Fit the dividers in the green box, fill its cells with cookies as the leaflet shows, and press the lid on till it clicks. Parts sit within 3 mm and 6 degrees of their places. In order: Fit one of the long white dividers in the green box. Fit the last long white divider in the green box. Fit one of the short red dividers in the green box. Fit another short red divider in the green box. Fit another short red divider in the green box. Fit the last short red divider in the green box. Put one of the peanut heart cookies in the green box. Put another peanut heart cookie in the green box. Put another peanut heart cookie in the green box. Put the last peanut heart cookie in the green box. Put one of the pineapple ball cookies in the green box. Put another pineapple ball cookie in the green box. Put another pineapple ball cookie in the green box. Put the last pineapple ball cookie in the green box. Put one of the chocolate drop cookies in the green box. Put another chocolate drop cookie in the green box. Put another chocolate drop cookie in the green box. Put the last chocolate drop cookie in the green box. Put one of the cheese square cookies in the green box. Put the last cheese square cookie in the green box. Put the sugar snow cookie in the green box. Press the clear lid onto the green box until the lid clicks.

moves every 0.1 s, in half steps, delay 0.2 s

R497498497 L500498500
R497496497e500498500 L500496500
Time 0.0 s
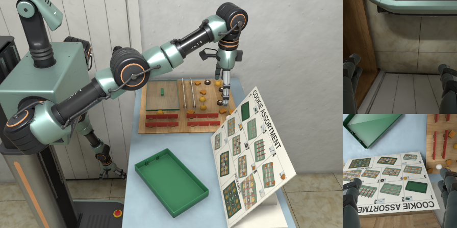C539 R543639457500600500502500600126t500425646i512574647m488574647e472605429 L413852537510599507401510505126t500575646i512426647m488426647e389717528

R497488497e500488500 L498488500e500488500
R497474497e500476500 L498474500e500476500
R497462497e502466500 L498462500e500464500
R497454497e504466499 L500454500e496456499
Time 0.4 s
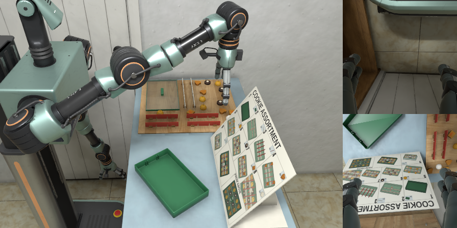C539 R543637456500600500502500600126t500425646i512574647m488574647e472603429 L413850537510599507401510505126t500575646i512426647m488426647e389715528

R496446499e508476500 L500446500e481452502
R496446499e508472500 L498444500e481452502
R497448497e502460498 L498446500e490452500
R497452497e500454500 L500452500e502454500
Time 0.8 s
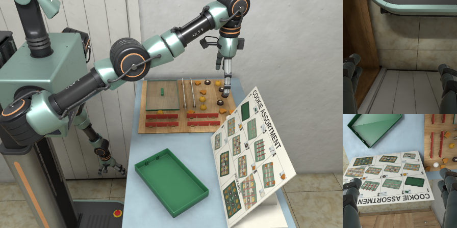C539 R542625457500600500502500600126t500425646i512574647m488574647e473596429 L413838537510599507401510505126t500575646i512426647m488426647e386705528

R498448498e500452500 L500450500e498452500
R498450500e500454500 L500450500e500452500
R496452499e500454500 L498452500e502454500
R496450499e500452500 L498450498e498454500
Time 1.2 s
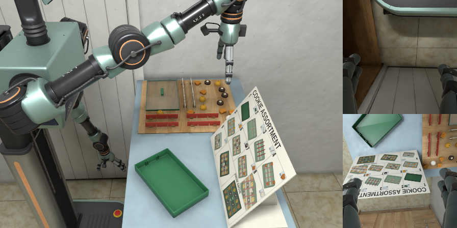C539 R543617456500600500502500600126t500425646i512574647m488574647e473586429 L413830537510599507401510505126t500575646i512426647m488426647e386695528

R497448497e500452500 L500450498e500454500
R497448497e500452500 L498450498e500454500
R497452497e500456498 L500454500e502454500
R498454498e500456500 L498454500e500456500
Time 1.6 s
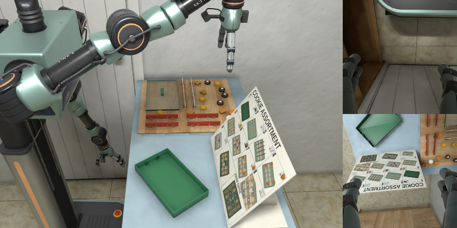C539 R542605457500600500502500600126t500425646i512574647m488574647e473576429 L413818537510599507401510505126t500575646i512426647m488426647e386685528

R498452498e500456500 L500452500e502454500
R497450497e500454500 L500450500e500452500
R497454497e500454500 L500456500e506456499
R497464497e496446499 L498464500e521462498
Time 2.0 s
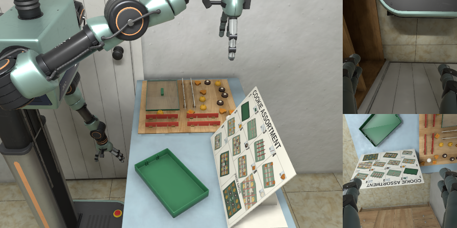C539 R543597456500600500502500600126t500425646i512574647m488574647e473567429 L413810537510599507401510505126t500575646i512426647m488426647e386675528

R497476497e492450500 L498476498e523472499
R496486499e496474501 L500488498e513486499
Re500496500
hold
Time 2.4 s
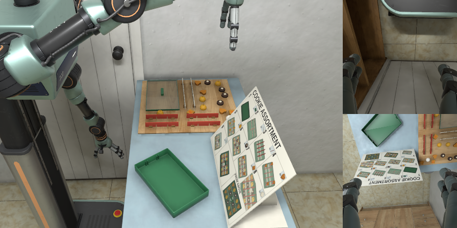C539 R543592456500600500502500600126t500425646i512574647m488574647e472557429 L413805537510599507401510505126t500575646i512426647m488426647e390670528

R497498497
hold
hold
B497500495
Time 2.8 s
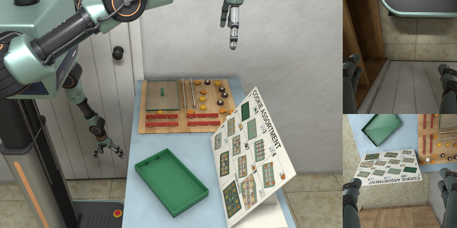C539 R543592457500600500502500600126t500425646i512574647m488574647e472558429 L413805537510599507401510505126t500575646i512426647m488426647e390670528

B492500484
B485500470
L496496499 B479500456
B473500444
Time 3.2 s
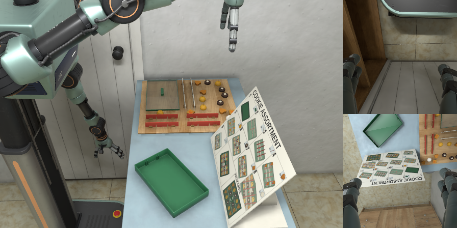C539 R540592451499600500506500600126t500425646i512574647m488574647e468558426 L414805536510599507401509509126t500575646i512426647m488426647e390669528

B468501435
B464501428
B462501423
B461501420
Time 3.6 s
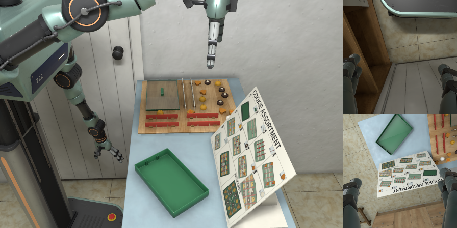C539 R522591424500600500523500597126t500425646i512574647m488574647e447558413 L414805531511599505404510526126t500575646i512426647m488426647e388669527

B462502421
B463502424
B467501431
B471500440
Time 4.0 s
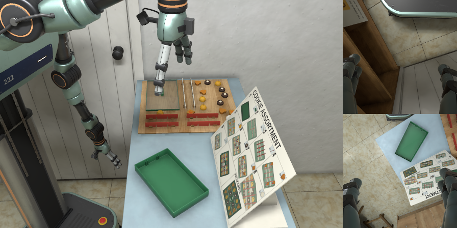C539 R494591396500600500545500589126t500425646i512574647m488574647e419558402 L413805525512599502412510547126t500575646i512426647m488426647e387669527

B476500449
B482500462
B488500475
B495500490
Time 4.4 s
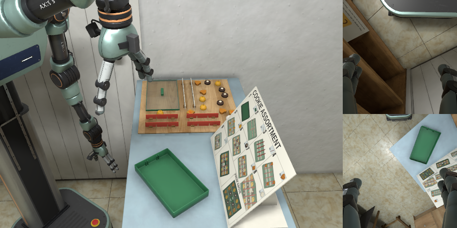C539 R471592380500600500558500581126t500425646i512574647m488574647e399558398 L411805521512599500421510561126t500575646i512426647m488426647e387669526

hold
hold
hold
hold
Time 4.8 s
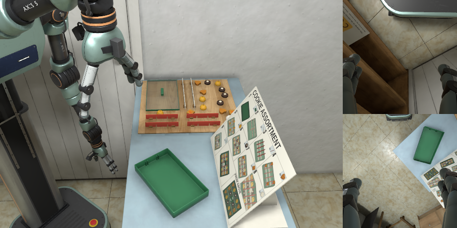C539 R471592380500600500559500581126t500425646i512574647m488574647e397558398 L412805520512599500422510561126t500575646i512426647m488426647e387669526

hold
hold
hold
hold
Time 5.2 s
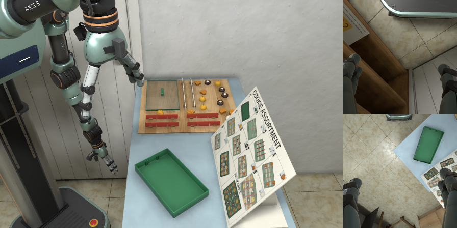C539 R470591380500600500559500581126t500425646i512574647m488574647e397558398 L411805520512599500422510561126t500575646i512426647m488426647e387669526

hold
hold
E509499
E533498
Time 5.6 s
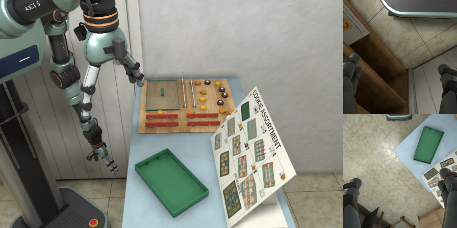C539 R471592380500600500559500581126t500425646i512574647m488574647e397558398 L411805520512599500422510561126t500575646i512426647m488426647e387669526

E566495
E594493
E607492
E598493
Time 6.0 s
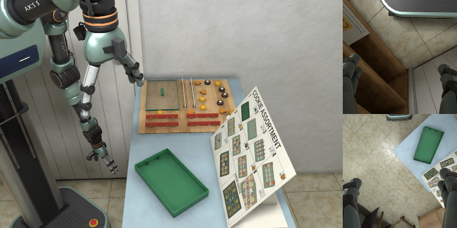C539 R470592380500600500559500581126t500425646i512574647m488574647e397558398 L411805520512599500422510561126t500575646i512426647m488426647e387669526

E568495
hold
hold
hold
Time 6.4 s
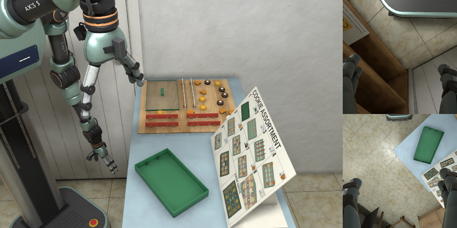C539 R470592380500600500559500581126t500425646i512574647m488574647e397558398 L411805520512599500422510561126t500575646i512426647m488426647e387669526

hold
hold
hold
L500476498500498500500t500498500i500502500m500502500
L501454496500496502500t500489500i500511500m500511500
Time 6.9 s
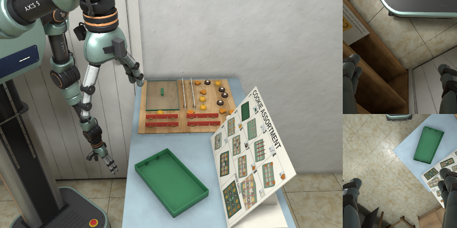C539 R470592380500600500559500581126t500425646i512574647m488574647e397558398 L411805520512599500422510561126t500575646i512426647m488426647e387669526

L499432496500494502500t500488500i500512500m500512500
L501422492500492502500t500490499i500511499m500511499
L502412490500492502500t500493499i500510499m500510499
L504400488500490502500t500494500i500511500m500511500
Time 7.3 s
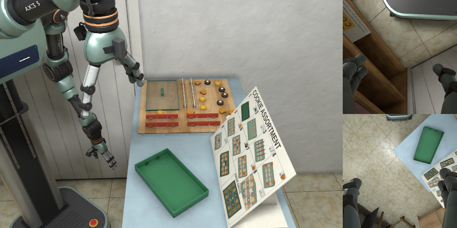C539 R470591380500600500559500581126t500425646i512574647m488574647e397558398 L412790519510599501419508557105t500562646i512440647m488440647e374664537

L506390487500490502500t500494500i500512500m500512500
L508384485499488504500t500494500i500513500m500513500
L510388485499488504500t500492500i500512500m500512500
L515386484499488504500t500492500i500512500m500512500
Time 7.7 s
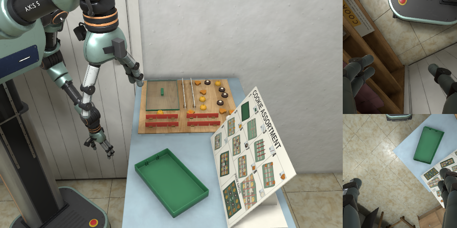C539 R470592380500600500559500581126t500425646i512574647m488574647e397558398 L413771517509600501415507552086t500555646i512453647m488453647e363655548

L519388483500490502500t500491500i500512500m500512500
L521390481499490504500t500491500i500512500m500512500
L526390480499488504500t500491500i500512500m500512500
L530390478499488504500t500491500i500512500m500512500
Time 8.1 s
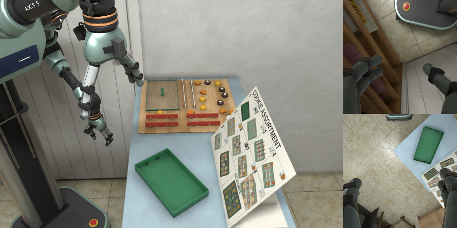C539 R470592380500600500559500581126t500425646i512574647m488574647e397558398 L417748513506600501411505545061t500545646i512467647m488467647e361648556

L536394477499488504500t500488500i500512500m500512500
L543398474499488504500t500488500i500512500m500512500
L551402472499488504500t500488500i500505500m500505500
L560406469499488504500t500488500i500505500m500505500
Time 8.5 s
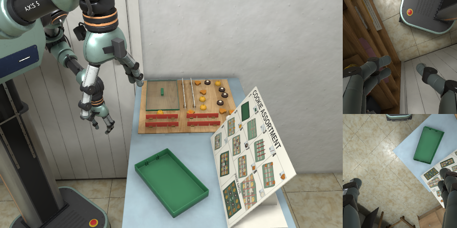C539 R470592380500600500559500581126t500425646i512574647m488574647e397558398 L425724508503600501407502536031t500531646i512482647m488482647e371646565

L568414466499490504500t500488500i500503500m500503500
L575426463499490504500t500498499i500503499m500503499
L585432461500488502500t500492497i500508497m500508497
L593446462500488502500t500495500i500501500m500501500
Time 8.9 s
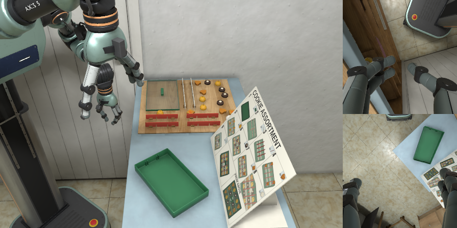C539 R471592380500600500559500581126t500425646i512574647m488574647e397558398 L438709502501600500405500530017t500520646i512485647m488485647e396647569

L598458469500488500500t500492498i500504499m500504499
L604464480500488500500t500486494i500510496m500510496
L604470499500490500500t500500501i500497501m500497501
L606474521500490498500i500495502m500495502
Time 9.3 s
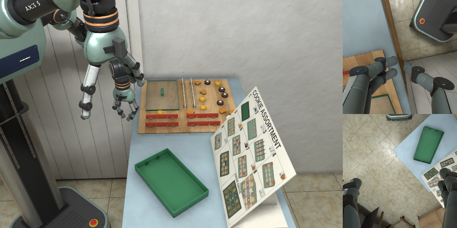C539 R471592380500600500559500581126t500425646i512574647m488574647e397558398 L461699495499600500402499521000t500508641i512494644m488494644e416650562

L599482542498488498500
L594488560498488498500
L585492573500488500500
L576498583500490500500
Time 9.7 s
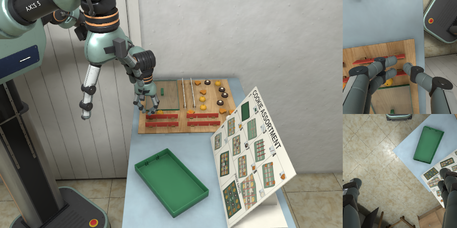C539 R471592380500600500559500581126t500425646i512574647m488574647e397558398 L482696504500600500401500513011t500515645i512487646m488487646e433636567

L568502590500490498500
L562504595500490498500
L553506596500488500500
L550508601500488500500
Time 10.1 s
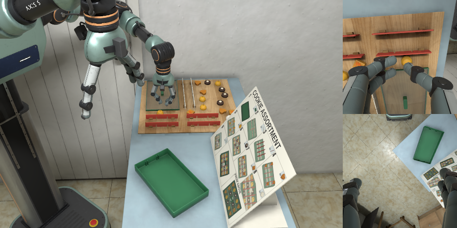C539 R471591380500600500559500581126t500425646i512574647m488574647e397558398 L495697520499600500400499507011t500515645i512487646m488487646e441615574

L548510605500488498500e538398490
L546508605500492498500e524438490
L546506605500494498500e493514503
Re500500500 L540508604e469574513
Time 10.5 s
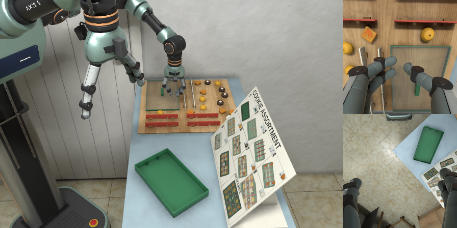C539 R471592380500600500559500581126t500425646i512574647m488574647e397558398 L508699544500600500400500498011t500515645i512487646m488487646e447597573

L533510598
L524508577
L516506553
L504502523
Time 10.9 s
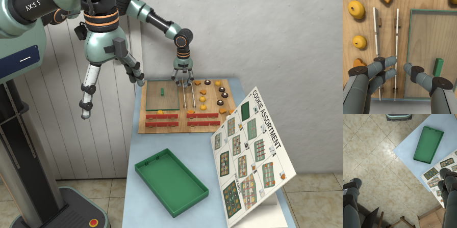C539 R471591380500600500559500581126t500425646i512574647m488574647e397558398 L515702562500600499400500497011t500515645i512487646m488487646e443610574

hold
L496496499
hold
hold
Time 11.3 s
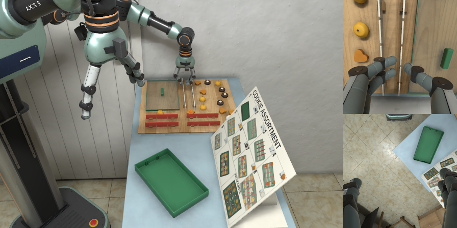C539 R471592379500600500559500581126t500425646i512574647m488574647e397558398 L516702563500600500400500497011t500515645i512487646m488487646e442613573

hold
hold
L494494499
L492492499
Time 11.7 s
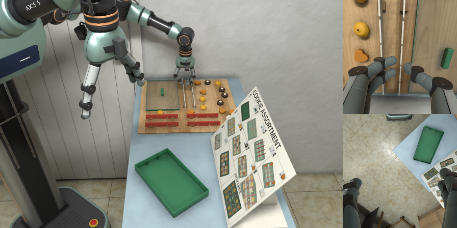C539 R471591380500600500559500581126t500425646i512574647m488574647e397558398 L516702564500600500400500497011t500515645i512487646m488487646e442613573

L492492499
hold
hold
L494510501
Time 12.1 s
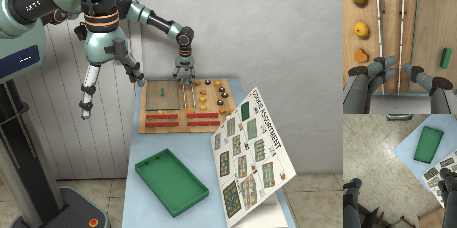C539 R471591380500600500559500581126t500425646i512574647m488574647e397558398 L516702563500600500400500497011t500515645i512487646m488487646e443611574

L492524501
L492534499
L496534499
L496536499
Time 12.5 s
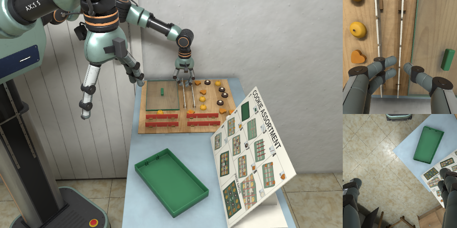C539 R471591380500600500559500581126t500425646i512574647m488574647e397558398 L515706564500600500400500497011t500515645i512487646m488487646e441617572

L496538499
L496534499
L496522499
L496508499
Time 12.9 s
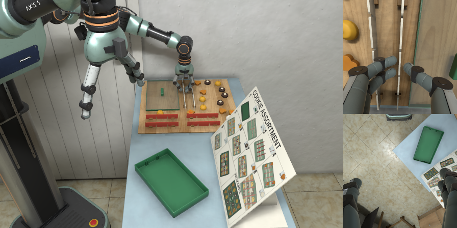C539 R471591380500600500559500581126t500425646i512574647m488574647e397558398 L515714564500600500400500497011t500515645i512487646m488487646e441627568

L496500499
hold
Lt500496500i500504500m500504500
Lt500495500i500505500m500505500
Lt500495500
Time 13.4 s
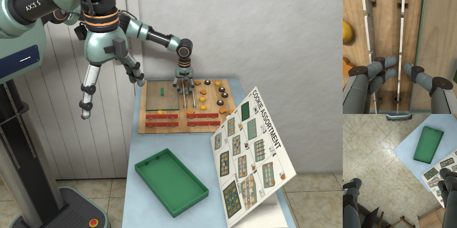C539 R471591380500600500559500581126t500425646i512574647m488574647e397558398 L515716563500600500400500497011t500515645i512487646m488487646e440628567

Lt500495500i500505500m500505500
Lt500495500i500505500m500505500
Lt500497499i500503499m500503499
Lt500488494i500509496m500509496
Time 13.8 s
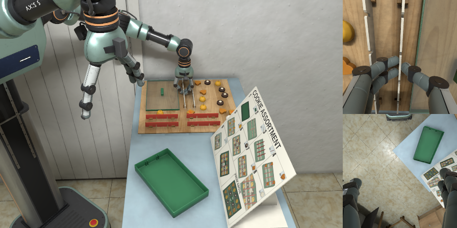C539 R471591380500600500559500581126t500425646i512574647m488574647e397558398 L515716563500600500400500497001t500509646i512491647m488492647e440628567

Lt500481488i500515492m500515492
Lt500478487i500517491m500517491
L496494499i500518491m500518491
L496476499
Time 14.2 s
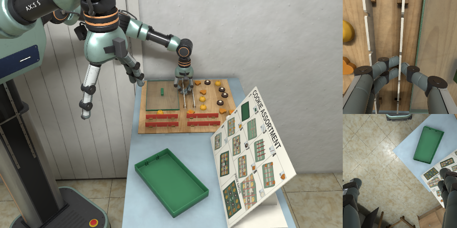C539 R471592380500600500559500581126t500425646i512574647m488574647e397558398 L515716563500600500400500497000t500507645i512493646m488493646e440628567

L494456497500498500500
L494444485
L493446466498496500500
L490460436498492500500
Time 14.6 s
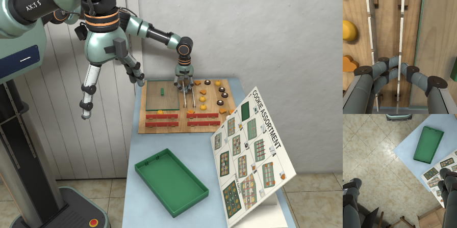C539 R471591380500600500559500581126t500425646i512574647m488574647e397558398 L515709562500600500400500497000t500507645i512493646m488493646e441621571

L488474411498488500500
L489486393500486498500
L490492387500486498500
L488496387498486498500
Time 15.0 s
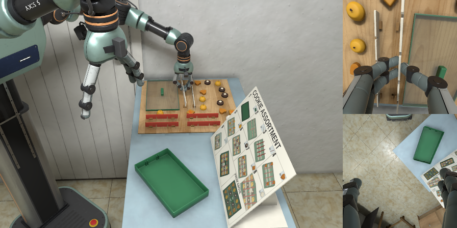C539 R471591380500600500559500581126t500425646i512574647m488574647e397558398 L514704549500600500400500491000t500507645i512493646m488493646e441620571

L487498391498486498500
L487498391498486498500
L488498389498486498500
L488496389500486498500
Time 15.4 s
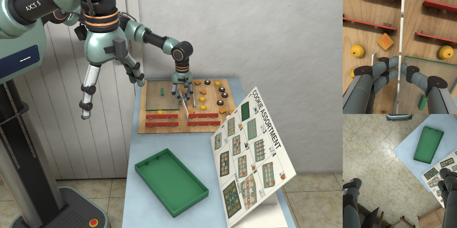C539 R471591380500600500559500581126t500425646i512574647m488574647e397558398 L512704526502600499402502480000t500507645i512493646m488493646e440636561

L488498389500486498500
L488496387500486498500
L488498389500486498500
L488498389498486498500
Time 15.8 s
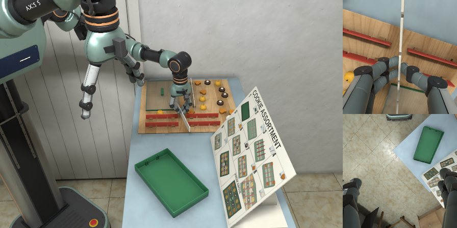C539 R471592380500600500559500581126t500425646i512574647m488574647e397558398 L509704500503600499405503469000t500507645i512493646m488493646e440651543

L487498391498486498500
L487496391500486498500
L489496391500486498500
L490498389500486498500
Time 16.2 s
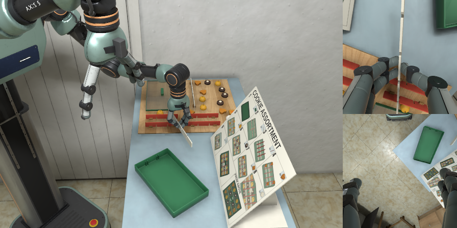C539 R471591380500600500559500581126t500425646i512574647m488574647e397558398 L507704477505600499409504460000t500507645i512493646m488493646e438659520

L488498387500486498500
L488498387500486498500
L488498389500486498500
L487500391498486498500
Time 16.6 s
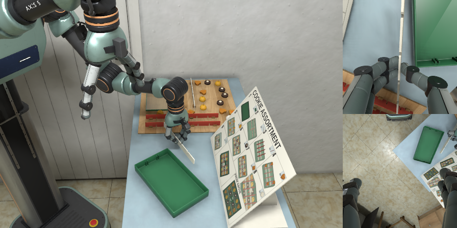C539 R471591380500600500559500581126t500425646i512574647m488574647e397558399 L506704457505600500413505452000t500507645i512493646m488493646e437659497

L488504397499486496500
L490510421500490498500
L493516446500494498500
L496512475
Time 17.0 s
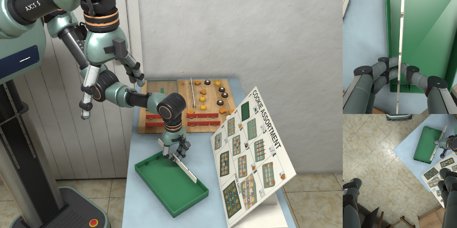C539 R471591379500600500559500581126t500425646i512574647m488574647e397558399 L504705433506600501418506443000t500507645i512493646m488493646e436653480

hold
hold
hold
hold
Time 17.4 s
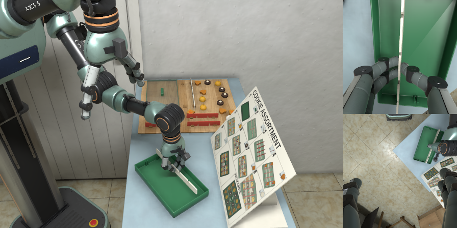C539 R471591380500600500559500581126t500425646i512574647m488574647e397558399 L503707430507600501419506442000t500507645i512493646m488493646e436652478

hold
hold
L500500502
hold
hold
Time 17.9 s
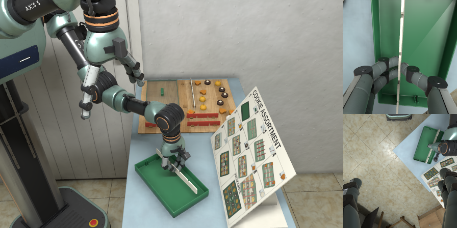C539 R471591380500600500559500581126t500425646i512574647m488574647e397558399 L503707430507600501419506442000t500507645i512493646m488493646e436652478

L498496500
hold
L498498498
L501502496502500498500
L501504496505500497500t500480489i500518490
